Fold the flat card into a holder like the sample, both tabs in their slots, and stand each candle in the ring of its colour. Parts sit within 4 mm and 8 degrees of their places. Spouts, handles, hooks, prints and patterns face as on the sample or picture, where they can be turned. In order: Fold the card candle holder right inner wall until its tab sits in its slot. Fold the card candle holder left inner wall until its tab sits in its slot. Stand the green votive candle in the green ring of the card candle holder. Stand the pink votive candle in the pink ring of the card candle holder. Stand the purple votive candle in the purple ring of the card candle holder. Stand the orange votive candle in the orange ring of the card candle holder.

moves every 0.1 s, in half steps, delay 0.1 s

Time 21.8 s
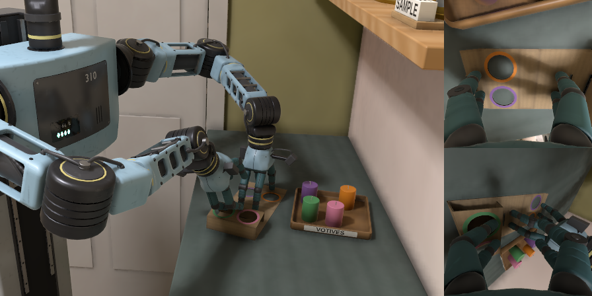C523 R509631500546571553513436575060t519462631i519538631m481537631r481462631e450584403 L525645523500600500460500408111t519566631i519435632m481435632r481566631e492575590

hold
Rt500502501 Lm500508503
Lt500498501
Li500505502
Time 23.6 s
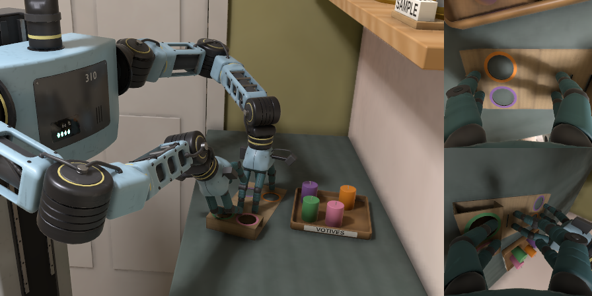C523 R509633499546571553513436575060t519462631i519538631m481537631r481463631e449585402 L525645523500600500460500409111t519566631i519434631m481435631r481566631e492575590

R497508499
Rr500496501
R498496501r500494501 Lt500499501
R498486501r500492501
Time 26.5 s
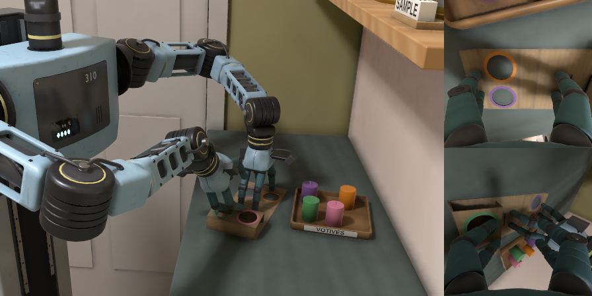C523 R509631500546571553513436575061t519461631i519538631m481537631r481462631e449584403 L525645523500600500460500409111t519566631i519434631m481434632r481566631e492575590

R496508495
R497512497
R497516499t500501500
R497518499
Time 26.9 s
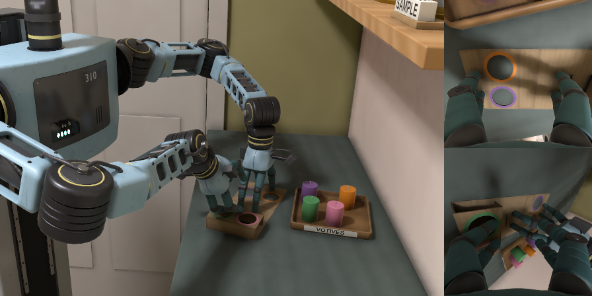C523 R509632499546571553513435575060t519462631i519538631m481537631r481463631e449585402 L525645523500600500460500409111t519566631i519434631m481434632r481566631e492575590

R497514499t500500501r500499500
R497508499 Lt500500501m500505501
R498494501r500494500
R498482501r500493501e504484499 Lr500498502
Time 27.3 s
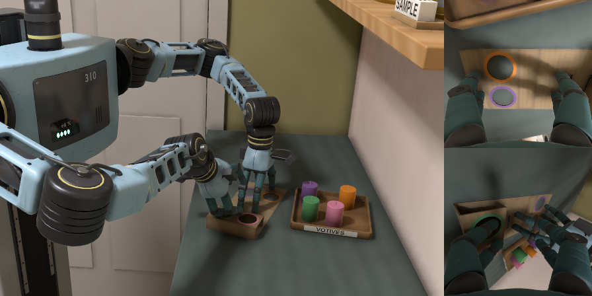C523 R509633499546571553513436576060t519462631i519538631m481537631r481467631e449586402 L525645523500600500460500409111t519566631i519434631m481434631r481566631e492575590

R498480501r500492501 Lm500504501
R499486498r500496500
Rr500500499 Lt500499500
Rr500502500
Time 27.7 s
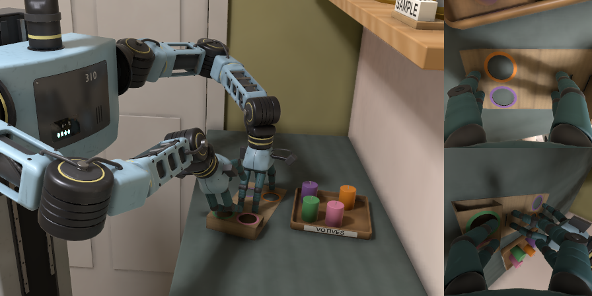C523 R509631499546571553513436575060t519462631i519538631m481537631r481460631e449583402 L525645523500600500460500409111t519566631i519434631m481435631r481566632e492575590

hold
Li500502501
R497488499t500495500i500505500m500506500r500495500 L498496501t500488500i500512500m500513501r500487500
R496468495r500495500 L498478501m500513500r500488499
R495460491499500503500m500505500 L499470503t500489500
R493468485497500505500 L499470504t500490499i500510499m500510499r500491499
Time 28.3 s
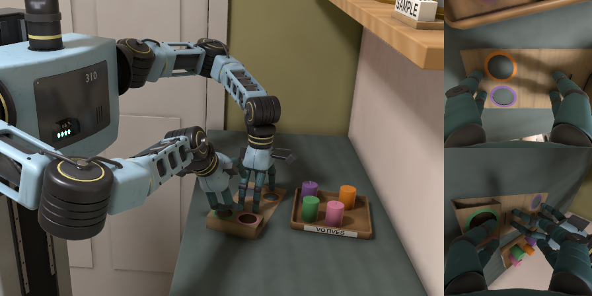C523 R509628499546571553513435575067t519458632i519542631m481542631r481458631e449581401 L525644523500600500460500409096t519556632i519443632m481444632r481557632e492574591

R493482477495502510500 L498480507t500489500i500510500m500511500r500489500
R493496466489502518500 L501488510t500489500i500511500m500512500r500488500
R497504457484504528500 L504494513t500488500i500512500m500512500r500488500
R497508451480504536500 L506496519t500489500i500511500m500511500r500489500
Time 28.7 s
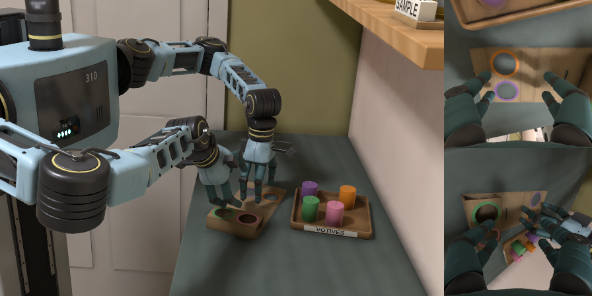C523 R508626494541577550518440578069t519457631i519543631m481543631r481457631e449578400 L525640524500600500459500409073t519544631i519454631m481456631r481546631e490573592

R496508449477504539500 L507496521t500489500i500511500m500511500r500489500
R496510449475504540500 L508496525t500495500i500505500m500505500r500495500
R496510455472504538500 L509496527t500496500i500505500m500505500r500495500
R496512461471504533500 L510498526i500502500m500502500r500498500
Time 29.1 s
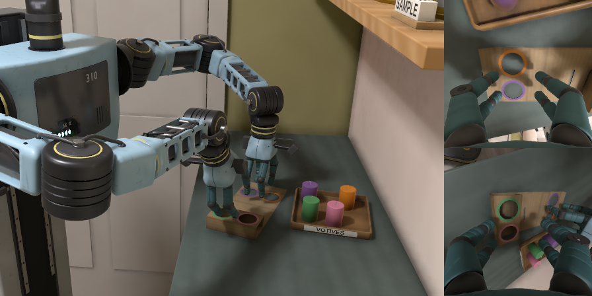C523 R508628485523590538532456584070t519457631i519543631m481543631r481457631e451574403 L527640528500600500460500409052t519533631i519464631m481466631r481536631e488572594

R495512472471504526500 L510498526t500488498i500517497m500517497r500483497
R494514481469502520500 L511498528t500499500i500503500m500501500r500497500
R494516487469502516500 L509496527m500499500
R495518491469500514500 L508496525
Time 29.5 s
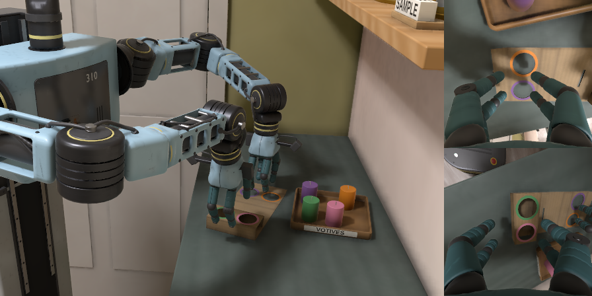C523 R507630480509597521539477589070t519457631i519543631m481543631r481457631e455571410 L529640533500600500460500409038t519527631i519473631m481474630r481527631e486571595

R496520495471500514500e521484558 L507498521
R495518497474500510500e517486553 L507498517t500501500
R495514497481500506500e513492542 L504500513
R496506499489500504500 L502498508
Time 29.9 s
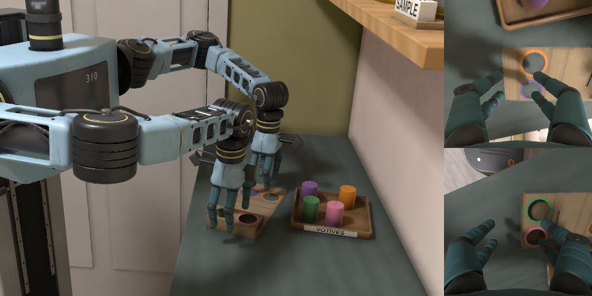C523 R506634479502600505540495592070t519457631i519543631m481543631r481457631e457569418 L531640536500600500460500409046t519531631i519469631m481469631r481531631e485570596

hold
R497500499
hold
hold
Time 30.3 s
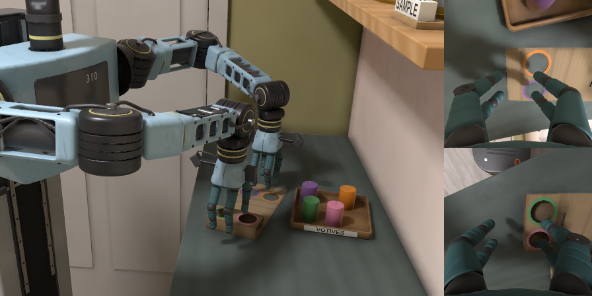C523 R506634479500600501540499592070t519457631i519543631m481543631r481457631e458569419 L531640537500600500460500409046t519531631i519469631m481469631r481531631e485570596

R497512499 L497504499
R496526499 L496508499
R495538497 L496514499
R492542496 L497516499500498500500
R493544492 L497518499
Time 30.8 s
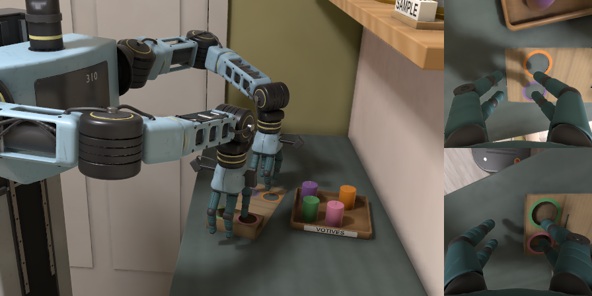C523 R506639479500600501540499592070t519457631i519543631m481543631r481457631e458572419 L531641537500600500460500409046t519531631i519469631m481469631r481531631e485571596

R493542492 L497518499
R496538493 L498518501
R497532497 L498516501
R497522497
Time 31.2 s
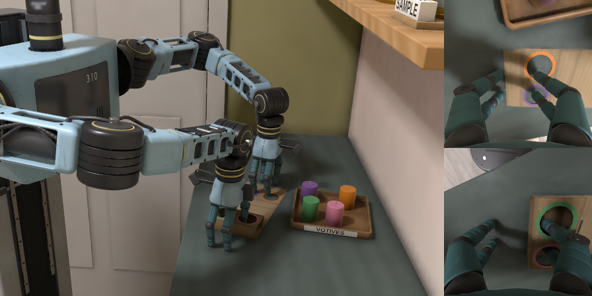C523 R505645478501600502540498592070t519457631i519543631m481543631r481457631e458575419 L531645537500600500460500408046t519531631i519469631m481469631r481531631e485571596

R497522497500500500500
L499504498
R497522499
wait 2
Lt500488500i500512500m500512500r500488500
Rr500499500
